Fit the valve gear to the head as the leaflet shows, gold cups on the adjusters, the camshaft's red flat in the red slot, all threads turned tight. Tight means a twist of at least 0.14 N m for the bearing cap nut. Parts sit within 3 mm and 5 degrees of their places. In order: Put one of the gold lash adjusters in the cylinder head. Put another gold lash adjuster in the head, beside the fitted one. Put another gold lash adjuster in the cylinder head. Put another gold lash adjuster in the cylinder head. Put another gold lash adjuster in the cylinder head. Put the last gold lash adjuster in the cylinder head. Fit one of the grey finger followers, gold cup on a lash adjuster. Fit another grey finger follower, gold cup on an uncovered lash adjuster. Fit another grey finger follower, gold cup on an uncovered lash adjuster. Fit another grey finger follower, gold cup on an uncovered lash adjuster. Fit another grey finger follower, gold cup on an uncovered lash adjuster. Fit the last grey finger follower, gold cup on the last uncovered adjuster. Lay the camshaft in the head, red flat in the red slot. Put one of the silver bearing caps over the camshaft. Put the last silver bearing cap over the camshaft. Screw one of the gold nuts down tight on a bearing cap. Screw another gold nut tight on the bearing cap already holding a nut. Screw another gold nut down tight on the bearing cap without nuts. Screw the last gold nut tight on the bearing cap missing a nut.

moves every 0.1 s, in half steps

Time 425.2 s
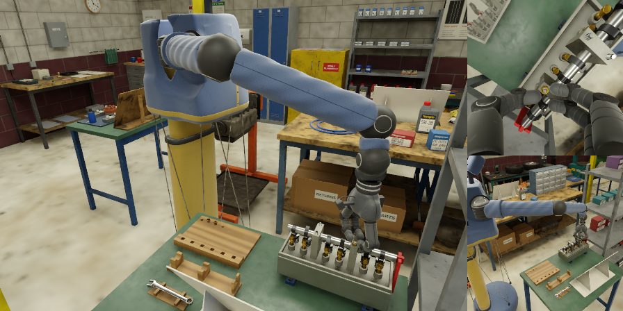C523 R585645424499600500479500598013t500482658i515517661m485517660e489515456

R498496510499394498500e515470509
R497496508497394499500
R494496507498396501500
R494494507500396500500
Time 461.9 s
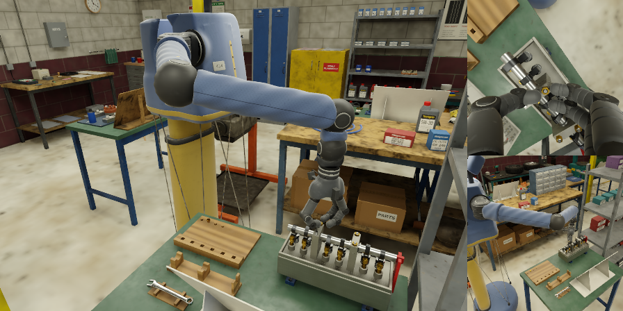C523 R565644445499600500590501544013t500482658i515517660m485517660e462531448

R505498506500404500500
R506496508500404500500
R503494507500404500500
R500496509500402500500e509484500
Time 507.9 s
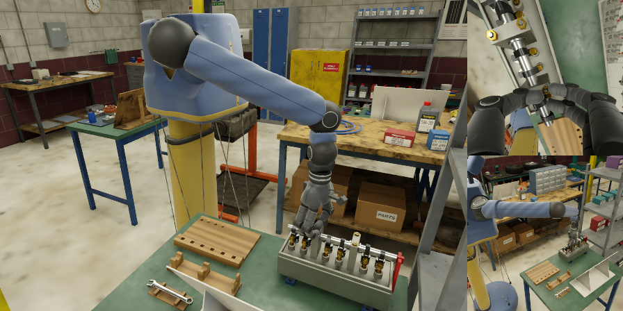C523 R557644438501600500429501430005t500486659i515514661m485513661e461507449

R498498501500456500500t500501500i500499500m500494500
Rt500500499i500498499m500499499
R499498503t500503497i500496497m500497498
Rt500506495i500493496m500496497
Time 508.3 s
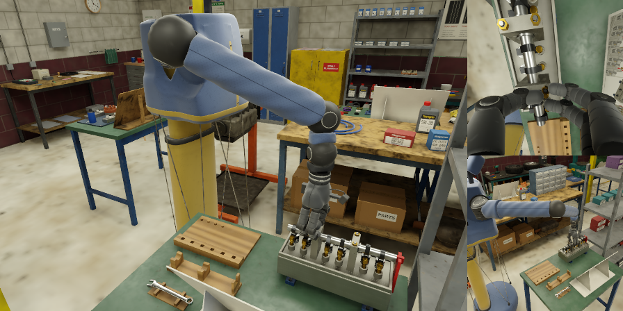C523 R557645438501600500437501422003t500486659i515514661m485509659e461506449

R500496504500516500500t500508495i500492496m500495497
R503496505500552500500
R505496506500584500500t500509495i500491496m500497499e501526497
R504496505500596500500e504526498
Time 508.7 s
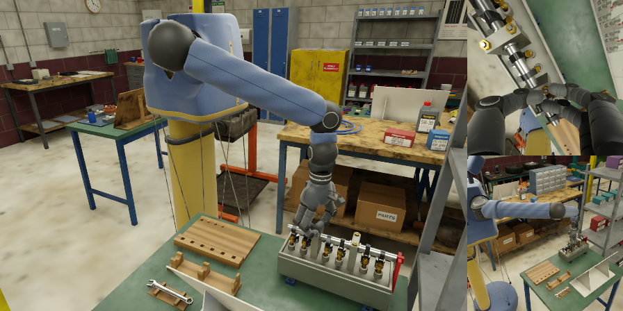C523 R558644438501600500410501457000t500487659i515514661m485505657e461508448

R506496504500596500500i500490496
R506498504500596500500
R505498502500598500500
R505498502500598500500
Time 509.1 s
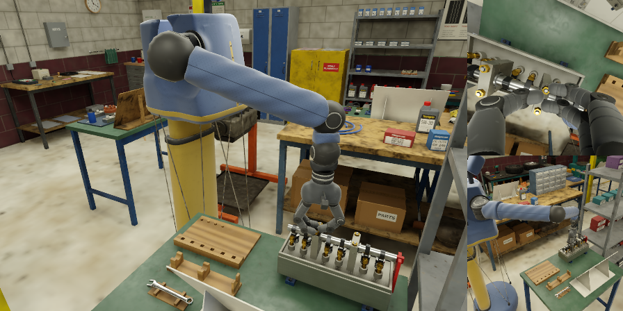C523 R560644438500600500404500528000t500487659i515514661m485504657e460514448

R504498500500598500500e504524498
R504498500500600500500
R503498501500602500500
R502498499500602500500t500509495i500489495m500499500
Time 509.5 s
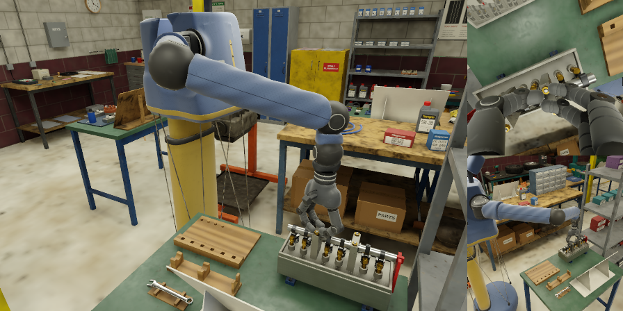C523 R561644437500600500450500587000t500487659i515514662m485504657e460519448

R500498500500600500500e502528499
R500498500500600500500
R497498499500602500500
R497498499500602500500e498526501
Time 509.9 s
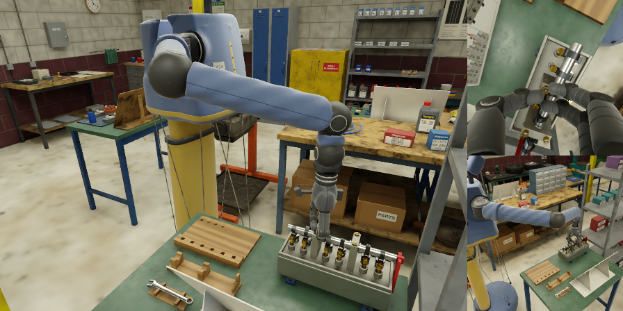C523 R561644436499600500524500597000t500487659i515514662m485503657e459525447

R496498500500600500500
R496498502500598500500
R495498503500596500500e500520500
R495500503500596500500
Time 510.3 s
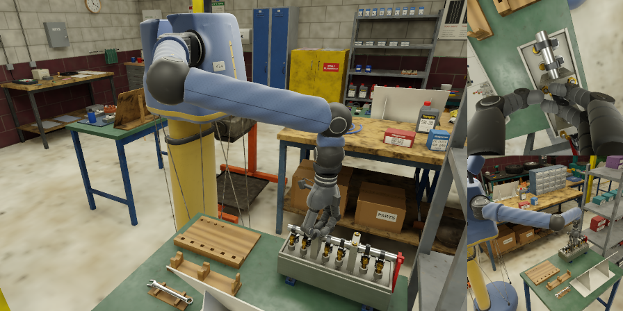C523 R560644434499600501583500556000t500487659i515514662m485503657e458529447

R494500505498596501500
R494500505498596501500
R494500507500596500500e492524502
R494500507499596498500e491518500
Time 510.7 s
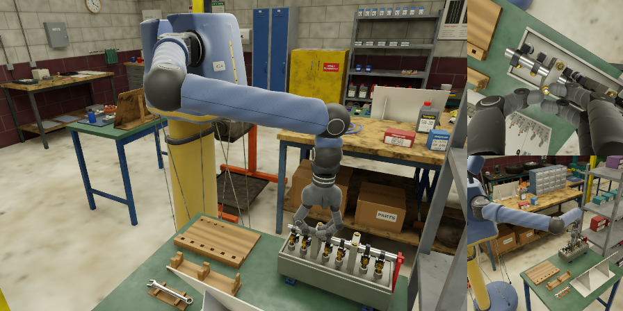C523 R558644434499600501599501486000t500487659i515514662m485503657e455533447

R495500509500596500500e492520502
R495500509500596500500e496524502
R496500511500596500500i500488494e496524502
R496500511500596500500t500506496i500492496e492518502
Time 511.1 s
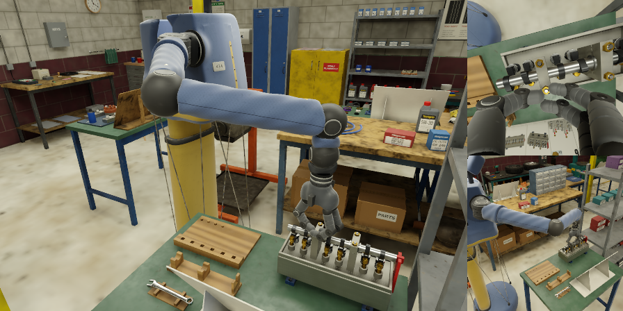C523 R557644435500600501565501424000t500487659i515515662m485503657e453537447

R498500510500594500500t500502499i500497499
R498500510500592500500t500499500i500501500m500501500
R500500509500564500500t500497500i500503500m500503500
R501500506500526500500t500496500i500504500m500504500
